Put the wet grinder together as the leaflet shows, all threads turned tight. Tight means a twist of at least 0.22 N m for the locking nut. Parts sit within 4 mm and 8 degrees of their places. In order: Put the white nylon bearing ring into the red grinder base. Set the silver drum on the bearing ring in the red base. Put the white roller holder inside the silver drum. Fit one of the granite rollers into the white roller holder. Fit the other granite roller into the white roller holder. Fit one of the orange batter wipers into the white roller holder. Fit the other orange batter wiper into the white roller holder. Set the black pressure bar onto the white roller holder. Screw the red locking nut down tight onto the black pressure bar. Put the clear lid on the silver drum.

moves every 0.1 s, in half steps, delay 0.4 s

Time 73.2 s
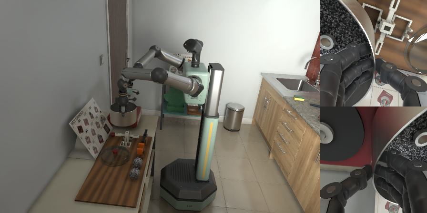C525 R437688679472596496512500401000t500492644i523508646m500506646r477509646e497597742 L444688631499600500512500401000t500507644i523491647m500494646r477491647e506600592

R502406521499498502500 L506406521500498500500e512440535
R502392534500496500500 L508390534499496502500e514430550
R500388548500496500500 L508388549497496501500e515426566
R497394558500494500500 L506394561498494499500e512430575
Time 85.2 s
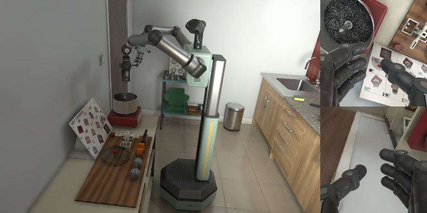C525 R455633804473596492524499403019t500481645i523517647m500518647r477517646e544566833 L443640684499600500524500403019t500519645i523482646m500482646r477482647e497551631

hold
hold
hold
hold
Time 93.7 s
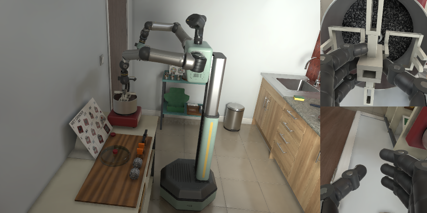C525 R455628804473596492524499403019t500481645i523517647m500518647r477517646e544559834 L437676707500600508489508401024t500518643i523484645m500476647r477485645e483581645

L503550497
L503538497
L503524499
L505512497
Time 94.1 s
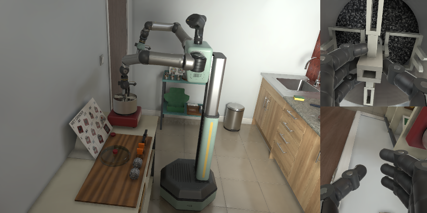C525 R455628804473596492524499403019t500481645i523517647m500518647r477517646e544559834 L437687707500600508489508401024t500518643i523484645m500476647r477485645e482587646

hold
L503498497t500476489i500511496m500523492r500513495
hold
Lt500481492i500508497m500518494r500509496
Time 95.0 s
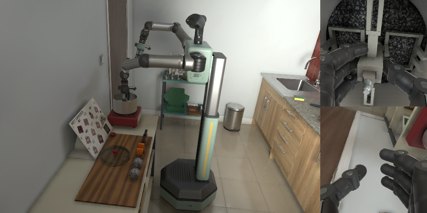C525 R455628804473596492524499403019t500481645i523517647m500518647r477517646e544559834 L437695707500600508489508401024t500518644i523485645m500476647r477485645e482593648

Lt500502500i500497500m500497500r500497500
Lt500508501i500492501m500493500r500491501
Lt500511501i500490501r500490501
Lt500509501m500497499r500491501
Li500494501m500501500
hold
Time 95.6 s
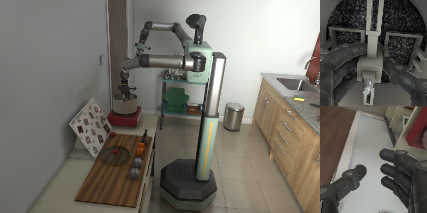C525 R455628804473596492524499403019t500481645i523517647m500518647r477517646e544559834 L437695707500600508489508401030t500521644i523482645m500473647r477482645e482593648

Lm500502500
hold
hold
hold
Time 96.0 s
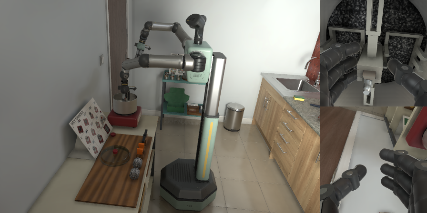C525 R455628804473596492524499403019t500481645i523517647m500518647r477517646e544559834 L437695707500600508489508401043t500530645i523472646m500469647r477472646e482593648

hold
L503498497r500499500
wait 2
L503468497e497478501
L502438494e498456493
L504416489
L510418476500502500500t500502500i500498500m500498500r500498500
L517440447500512500500t500506500i500494500m500495500r500494500
L523468413499524502500t500509500i500491500m500492500r500491500
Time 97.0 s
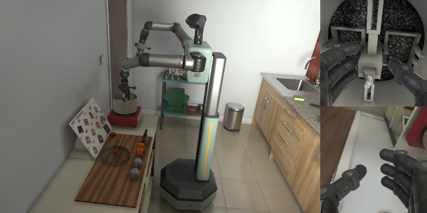C525 R454628804473596492524499403019t500481645i523517647m500518647r477517646e544559834 L437690707499600508489508401042t500530645i523471646m500470647r477471646e482591647

L527488387499530502500t500512500i500489500m500489500r500489500
L531498375499534502500t500511500i500490500m500490500r500490500e520480395
L534504372498536499500e527480400
L535506377497534501500t500504500e534484406
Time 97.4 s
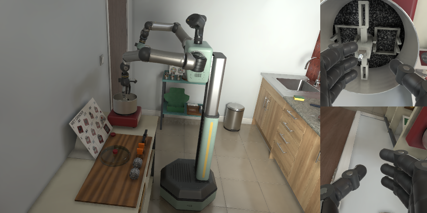C525 R455628804473596492524499403019t500481645i523517647m500518647r477517646e544559834 L440676699499600508483508402047t500533645i523468647m500468647r477468646e483580638

L535512375499534502500e540490406
L532516378499536502500e543498409
L531522375499536502500e546506414
L533528376499534502500
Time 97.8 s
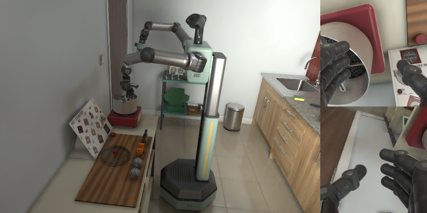C525 R454627803473596492524499403019t500481645i523517647m500518647r477517646e544559834 L446676672499600507459506409068t500543645i523458647m500458647r477458646e487575615

L533534376499534502500e555528417
L531538382501536503500e559546420
L531542382501536503500e559544431
L530542384499536502500e558542441
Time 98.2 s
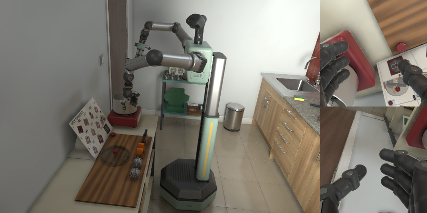C525 R455627804473596492524499403019t500481645i523517647m500518647r477517646e544559834 L452680646499600507436505423069t500544645i523457647m500457647r477457646e497575594

L533542380499536504500e560536448
L530540384501536504500e561530452
L531542382501536503500e557534459
L532540384501534503500
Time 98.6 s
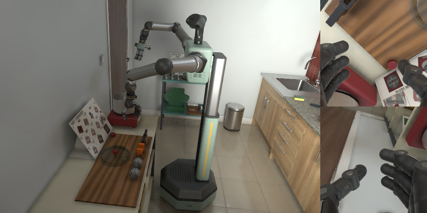C525 R455628803473596492524499403019t500481645i523517647m500518647r477517646e544559834 L459689620499600508418504442069t500544645i523457647m500457647r477457646e511582577

L530540384501534503500
L531540382501536504500
L530540384501536504500
L530540386501536503500e516524495
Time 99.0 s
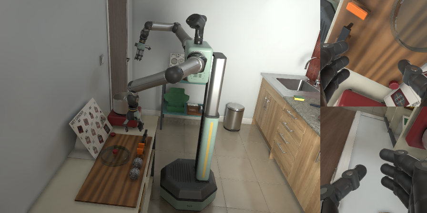C525 R455627803473596492524499403019t500481645i523517647m500518647r477517646e544559834 L465698595500600509406503465069t500544645i523457647m500457647r477457646e525590566

L530538392501534503500e509530497
L525532407501528503500e499522502
L517526440499518502500
L508524467499510502500
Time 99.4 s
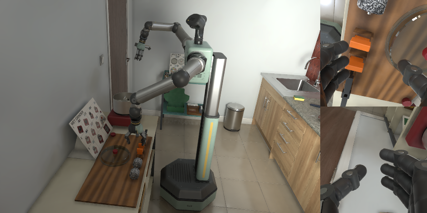C525 R455627803473596492524499403019t500481645i523517647m500518647r477517646e544559834 L471707569500599510400501491069t500544645i523457647m500457647r477457646e534593561

L506512489
L503502499
hold
hold
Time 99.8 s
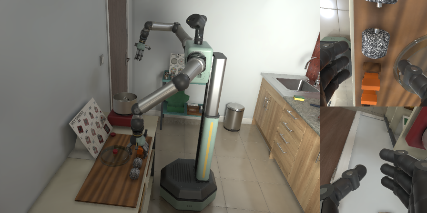C525 R455627803473596492524499403019t500481645i523517647m500518647r477517646e544559834 L476715552501599511400500509069t500544645i523457647m500457647r477457646e535598561

hold
hold
L501498504
hold
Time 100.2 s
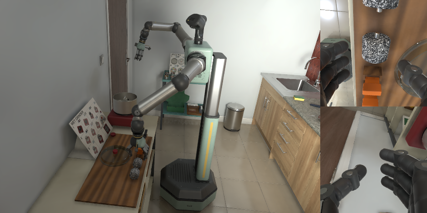C525 R455627803473596492524499403019t500481645i523517647m500518647r477517646e544559834 L476716551500599511400499509069t500544645i523457647m500457647r477457646e534599561

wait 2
L500518506498502499500
L498540508498504499500
L498552508
L500554506t500498500i500502500m500502500r500502500
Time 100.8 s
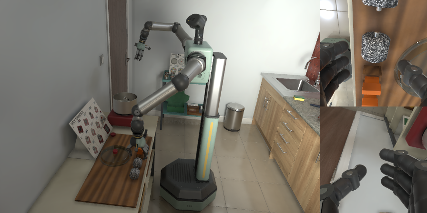C525 R455627803473596492524499403019t500481645i523517647m500518647r477517646e544559834 L476716551500599511400499509069t500544645i523457647m500457647r477457646e534599561

L501544504t500497500m500501500
L503530505t500492500i500504500m500504500r500504500
L503514503t500499500i500501500m500501500r500501500
Lm500501500r500501500
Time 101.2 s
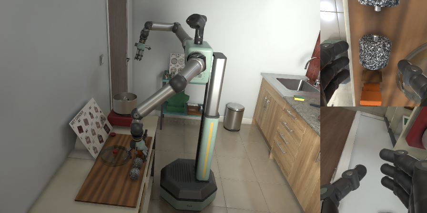C525 R455627803473596492524499403019t500481645i523517647m500518647r477517646e544559833 L475724553501599510401500511069t500544645i523457647m500457647r477457646e530603564

hold
Lt500498500i500502500m500502500r500502500
Lt500494500i500505500m500505500r500505500
Lt500490500i500509500m500509500r500509500
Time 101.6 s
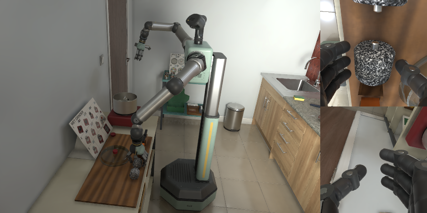C525 R455627803473596492524499403019t500481645i523517647m500518647r477517646e544559834 L475731553501599510401500511063t500540645i523460647m500459647r477460646e527607566

Lt500490500i500511500m500511500r500511500
Lt500496500i500502500m500502500r500502500
Lt500487497i500505499m500506499r500505499
Lt500474492i500510497m500511497r500510497
Lt500468488i500515496m500516496r500515496
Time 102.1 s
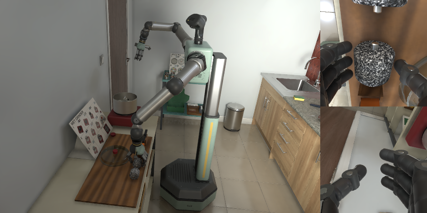C525 R455627803473596492524499403019t500481645i523517647m500518647r477517646e544559834 L475731553501599510401500511056t500537645i523464647m500463647r477464646e527607566

Lt500470489i500515497m500516496r500515497
Lt500468489i500518497m500519496r500518497
Lt500469489i500518496
hold
Lr500518496
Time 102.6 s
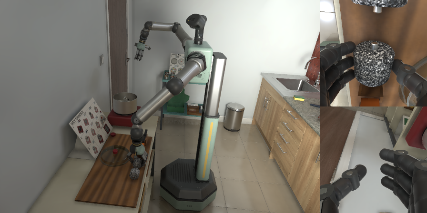C525 R455627803473596492524499403019t500481645i523517647m500518647r477517646e544559834 L475731553501599510401500511050t500533644i523467646m500466647r477467646e527607566

L501492503
L501468503
L501438503
L501414504
L501402511
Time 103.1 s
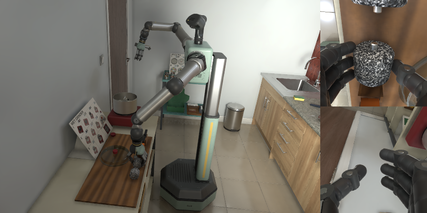C525 R455627803473596492524499403019t500481645i523517647m500518647r477517646e544559834 L475731553501599510401500511049t500533644i523467646m500466647r477467646e527607566

L493406536
L486418565
L480434596e498476499
L477446614e481478507
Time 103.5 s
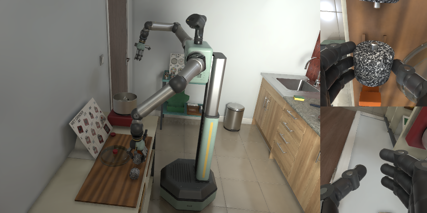C525 R454627803473596492524499403019t500481645i523517647m500518647r477517646e544559834 L475720553501599510401500511049t500533644i523467646m500466647r477467646e532601562

L475454620
L475454620
L476454623
L477454619
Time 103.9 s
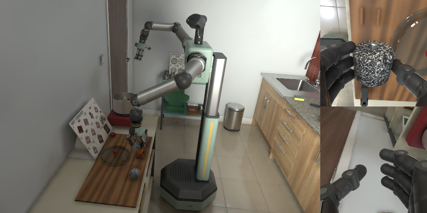C525 R455627803473596492524499403019t500481645i523517647m500518647r477517646e544559833 L472703566500600510401499511049t500533644i523467646m500466647r477467646e537594560

L477452621e442480532
Re495498496 L475452620e435478540
L477454619e433480548
L477454621e433484552
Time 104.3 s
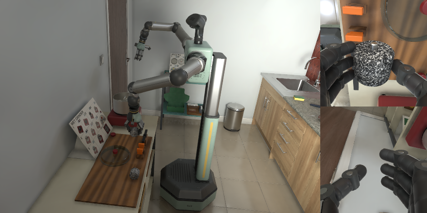C525 R454627803473596492524499403019t500481645i523517647m500518647r477517646e544559834 L466694591501600510401500511049t500533644i523467646m500466647r477467646e530592563

L477454621e430482562
L479456615e433478567
L475456620e431462579
L476462618e436466585
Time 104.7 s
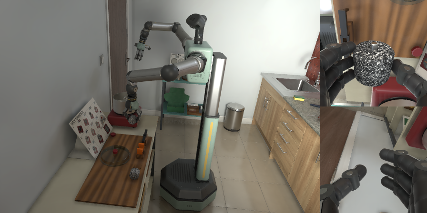C525 R454628803473596492524499403019t500481645i523517647m500518647r477517646e544559834 L461685617501600510401500511049t500533644i523467646m500466647r477467646e518588571

L474464622e440474590
L477472621
L474476624
L474484624
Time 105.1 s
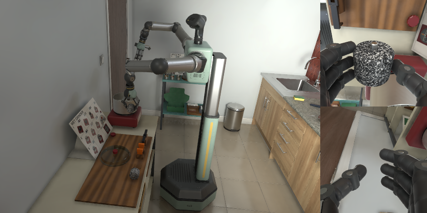C525 R454627803473596492524499403019t500481645i523517647m500518647r477517646e544559834 L455676643501600510401500511049t500533644i523467646m500466647r477467646e503582585

L476488624
L476490624
L476490624
L477492621e487502628
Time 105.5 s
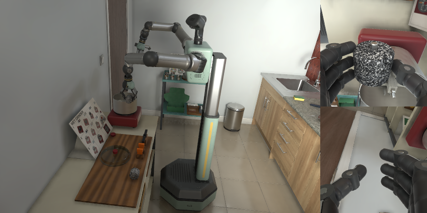C525 R454628804473596492524499403019t500481645i523517647m500518647r477517646e544559833 L449670670501600510401500511049t500533644i523467646m500466647r477467646e491578605

L479498609501500503500e497504625
L482508591e504514614
L490530560e506526581
L494548534
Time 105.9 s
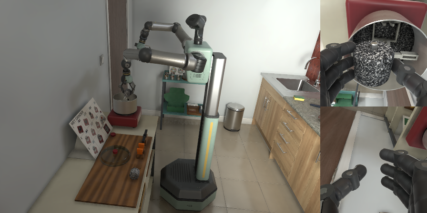C525 R454628804473596492524499403019t500481645i523517647m500518647r477517646e544559834 L443669697502599510401500511049t500533644i523467646m500466647r477467646e483579631

L499554510
L503548499
L504526495
L503508497
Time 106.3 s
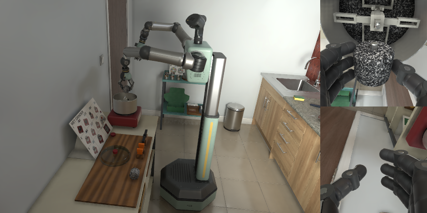C525 R455628804473596492524499403019t500481645i523517647m500518647r477517646e544559834 L439672718501599510401500511049t500533644i523467646m500466647r477467646e483581654

hold
hold
hold
hold
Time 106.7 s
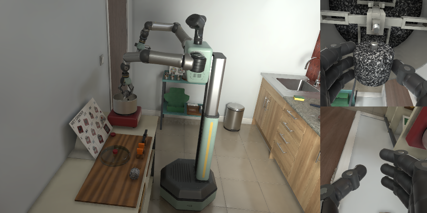C525 R454628804473596492524499403019t500481645i523517647m500518647r477517646e544559833 L438682719501599510401500511049t500533644i523467646m500466647r477467646e483588657

L504496493
L505496491
hold
hold
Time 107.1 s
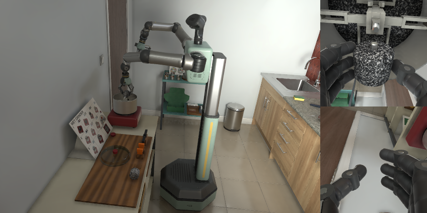C525 R455628804473596492524499403019t500481645i523517647m500518647r477517646e544559834 L438682720501599510401500511049t500533644i523467646m500466647r477467646e483588657

L503498499
L504518501
L503540503
L504554501
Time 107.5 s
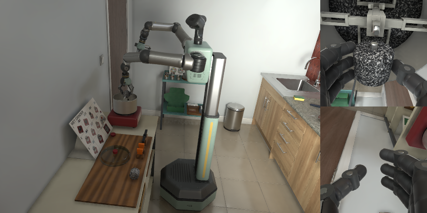C525 R454628804473596492524499403019t500481645i523517647m500518647r477517646e544559833 L438682719501599511401500511049t500533644i523467646m500466647r477467646e483588656

L503554499
L503546497
L503534497
L505526497
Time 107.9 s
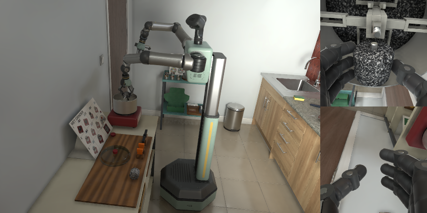C525 R455628804473596492524499403019t500481645i523517647m500518647r477517646e544559833 L439687720501599510401500511049t500533644i523467646m500466647r477467646e483591657

L505524497
L503512497
hold
hold
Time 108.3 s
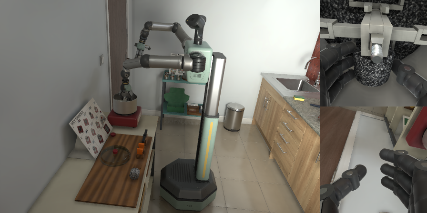C525 R454628804473596492524499403019t500481645i523517647m500518647r477517646e544559833 L438697720501599511401500511049t500533644i523467646m500466647r477467646e484597660

hold
L503498497t500484496i500509498m500510498r500509498
Lt500500499i500501500m500501500r500501500
Lt500501500i500499500m500499500r500499500
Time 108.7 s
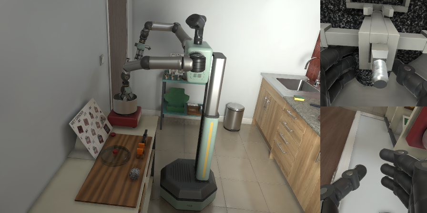C525 R454628804473596492524499403019t500481645i523517647m500518647r477517646e544559833 L438701720501599511401500511049t500533644i523467646m500466647r477467646e485600661

hold
Lt500499500i500499500m500499500r500499500
Lt500499500i500499500m500499500r500498500
Lt500503500i500495500m500495500r500495500
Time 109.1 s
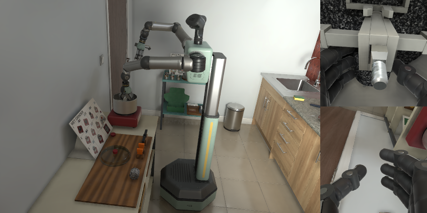C525 R455628804473596492524499403019t500481645i523517647m500518647r477517646e544559833 L438701720501599511401500511052t500535644i523467646m500465647r477467646e485600661

Lt500504500i500495500m500496500r500495500
Lr500497500
Li500499500m500499500
Lm500501500
Lt500501501
hold
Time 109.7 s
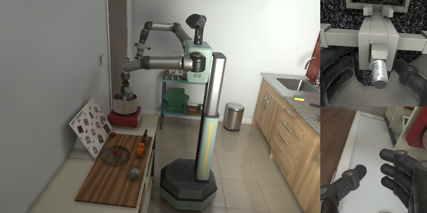C525 R455628804473596492524499403019t500481645i523517647m500518647r477517646e544559833 L438701720501599511401500511059t500538644i523462647m500461647r477462646e485600661

hold
L503466497
L503434497
L501410496
L504406493t500502500i500499500m500498500r500498500
L508414473t500505500i500496500m500496500r500496500
L514432448
